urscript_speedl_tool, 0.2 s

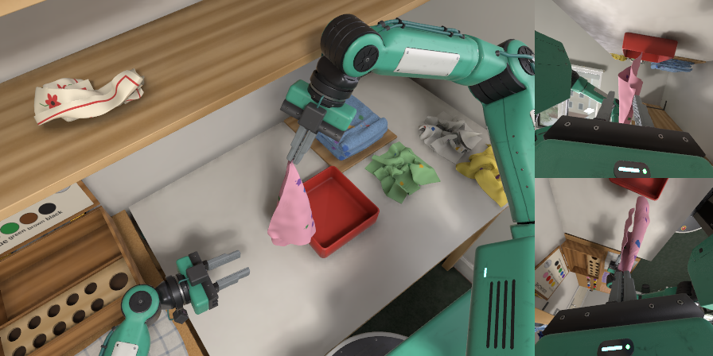R 17 521 419, -40 88 -26, 84 24 -48, 2. L -109 748 308, 86 21 47, -48 0 88, 34. Base. Camera 938, -5 81 58, 100 7 0

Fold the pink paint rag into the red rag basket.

speedl(in_tool([-0.001, -0.001, 0.001, 0.01, -0.04, 0.02]), a=5) # right
rq_move(255) # right
speedl(in_tool([0.003, 0.005, -0.008, 0.00, 0.00, 0.00]), a=5) # left
rq_move(175) # left
set_base([0.000, 0.000, 0.00])
